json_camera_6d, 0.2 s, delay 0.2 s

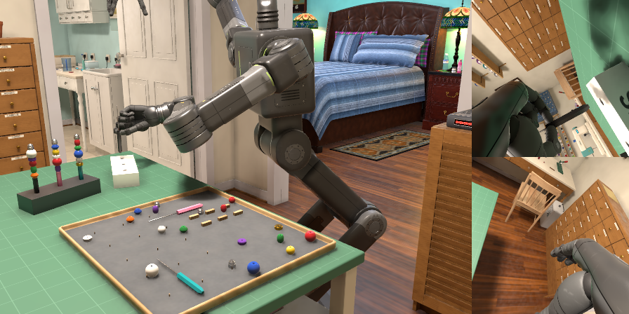R -382 -516 1600, 1 96 27, -97 8 -24, 96, tips 15 -12 123, 21 106 124, 4 106 125, -13 107 122, -28 104 102. L -359 -72 1350, -66 43 -62, 73 17 -66, 0, tips 18 -35 107, 19 -55 109, 7 -45 63, -10 -42 56, -22 -42 52. Base. Camera 423, -1 -96 -28
{"right": {"position": [-0.382, -0.516, 1.600], "rotation": [0.257, 0.263, -0.930, -0.966, 0.079, -0.244], "gripper": 0.096, "thumb": [0.015, -0.012, 0.123], "index": [0.021, 0.106, 0.124], "middle": [0.004, 0.106, 0.125], "ring": [-0.013, 0.107, 0.122], "little": [-0.028, 0.104, 0.102]}, "left": {"position": [-0.359, -0.072, 1.350], "rotation": [0.171, 0.889, 0.426, 0.735, 0.172, -0.656], "gripper": 0.000, "thumb": [0.018, -0.035, 0.107], "index": [0.019, -0.055, 0.109], "middle": [0.007, -0.045, 0.063], "ring": [-0.010, -0.042, 0.056], "little": [-0.022, -0.042, 0.052]}, "base": [0.000, 0.000, 0.000]}

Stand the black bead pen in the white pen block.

{"right": {"position": [-0.382, -0.516, 1.599], "rotation": [0.257, 0.265, -0.929, -0.966, 0.078, -0.245], "gripper": 0.096, "thumb": [0.015, -0.012, 0.123], "index": [0.021, 0.106, 0.124], "middle": [0.004, 0.106, 0.125], "ring": [-0.013, 0.107, 0.122], "little": [-0.028, 0.104, 0.102]}, "left": {"position": [-0.359, -0.066, 1.352], "rotation": [0.168, 0.890, 0.425, 0.732, 0.176, -0.658], "gripper": 0.000, "thumb": [0.018, -0.040, 0.104], "index": [0.019, -0.050, 0.106], "middle": [0.006, -0.045, 0.064], "ring": [-0.010, -0.043, 0.056], "little": [-0.021, -0.042, 0.052]}, "base": [0.000, 0.000, 0.000]}
